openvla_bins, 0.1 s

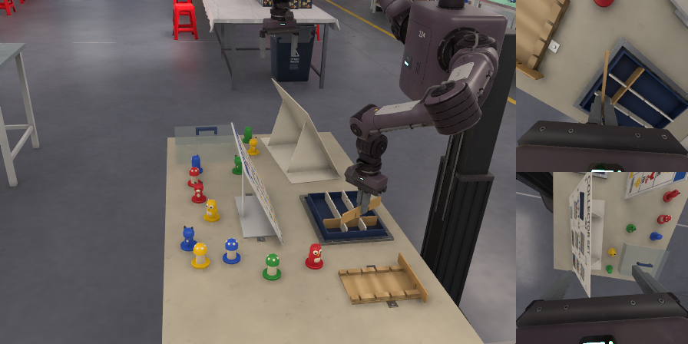R 73 -425 1761, -3 89 46, -92 16 -37, 110. L 304 106 1434, -3 89 46, -64 -37 67, 3. Base. Camera 840, 3 -89 -46

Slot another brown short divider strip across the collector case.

128 128 128 128 128 128 255 123 119 145 127 148 138 1 128 128 128
